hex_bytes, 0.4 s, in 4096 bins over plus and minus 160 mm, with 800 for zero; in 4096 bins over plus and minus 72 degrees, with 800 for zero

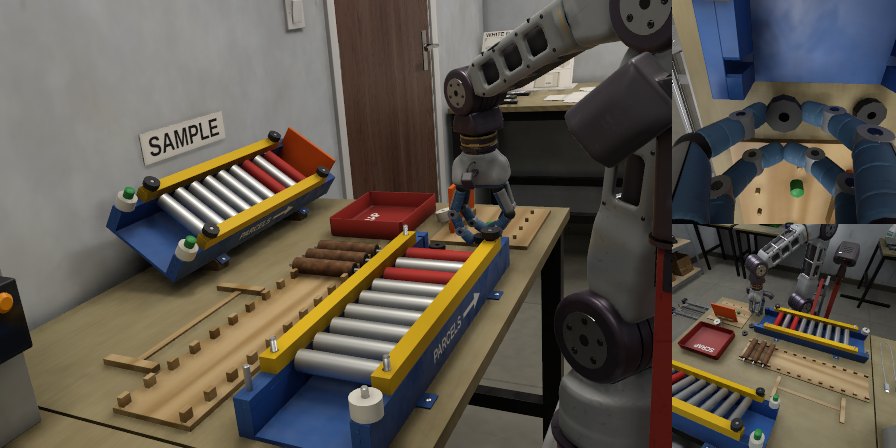R 219 390 1107, 4 100 8, -91 0 41, 23, tips 18 -19 147, 18 20 147, -18 6 142, -18 -7 142. Camera 434, -3 30 95, 99 10 0

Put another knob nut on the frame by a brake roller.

95A9BA5E87977F637CECC7FF79282580089383A800889832800777831
